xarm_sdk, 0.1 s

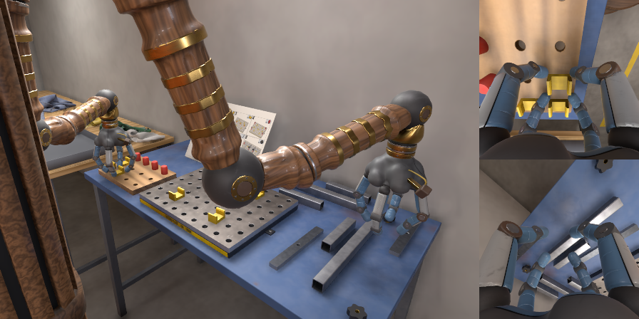R 574 -487 1005, 0 0 -100, 0 100 0, 59, tips 0 -40 179, 39 0 179, 0 40 179, -40 0 179. L 388 506 897, 0 0 -100, -69 -72 0, 60, tips 0 40 179, 40 0 179, 0 -40 179, -40 0 179. Base. Camera -163 -663 1454, 69 61 -39, 67 -74 1
right.set_servo_cartesian([574.2, -487.3, 1005.2, 179.9, -0.1, -180.0])
right.set_gripper_position(259)
right.move_thumb(0.0, -39.5, 178.7)
right.move_index(39.5, 0.0, 179.0)
right.move_middle(0.1, 39.5, 178.9)
right.move_ring(-39.5, 0.0, 178.9)
left.set_servo_cartesian([387.9, 505.9, 897.2, -179.9, 0.3, -43.7])
left.set_gripper_position(263)
left.move_thumb(0.0, 39.8, 178.9)
left.move_index(40.4, 0.0, 179.2)
left.move_middle(0.0, -40.2, 179.1)
left.move_ring(-40.4, -0.3, 178.9)
base.move(0.0, 0.0, 0.0)

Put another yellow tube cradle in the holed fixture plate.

right.set_servo_cartesian([574.1, -487.4, 1005.2, 179.9, -0.1, -180.0])
right.move_thumb(0.0, -39.6, 178.7)
right.move_index(39.7, 0.0, 179.2)
right.move_middle(0.1, 40.0, 179.2)
right.move_ring(-40.0, 0.0, 179.2)
left.set_servo_cartesian([387.5, 506.2, 890.7, -179.7, 0.2, -43.7])
left.set_gripper_position(262)
left.move_thumb(0.0, 40.6, 178.2)
left.move_index(40.3, -0.1, 179.3)
left.move_middle(0.0, -40.1, 179.2)
left.move_ring(-40.5, -0.4, 178.8)
